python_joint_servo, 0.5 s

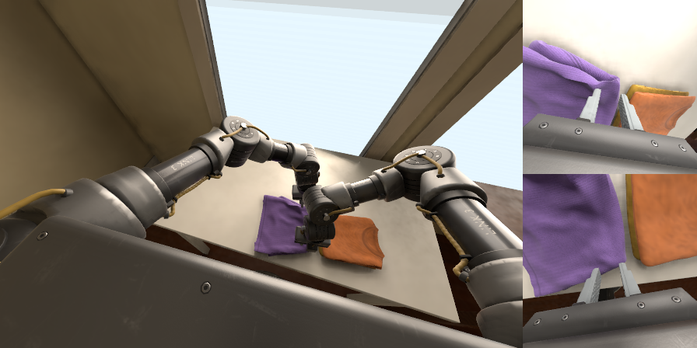R joints 74 6 -123 114 -69 -30 13, 334 -111 83, 6 -6 -100, 8 -99 7, 33. L joints 74 -11 -116 60 -50 3 -11, 496 -94 81, -3 -24 -97, 9 -97 23, 33. Torso joints 877. Base. Head 14 54. Camera 121 18 783, 56 14 -81, 25 -97 0
right.servo_j([1.300, 0.111, -2.145, 1.989, -1.198, -0.520, 0.235])
right.gripper.move(0.033)
left.servo_j([1.290, -0.187, -2.026, 1.049, -0.869, 0.047, -0.199])
left.gripper.move(0.033)
torso.move(0.877)
base.move(0.000, 0.000, 0.000)
head.move(0.249, 0.950)

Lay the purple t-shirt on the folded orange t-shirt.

right.servo_j([1.307, -0.018, -2.075, 1.933, -1.225, -0.465, 0.304])
left.servo_j([1.370, -0.078, -2.052, 1.249, -0.942, 0.022, -0.124])
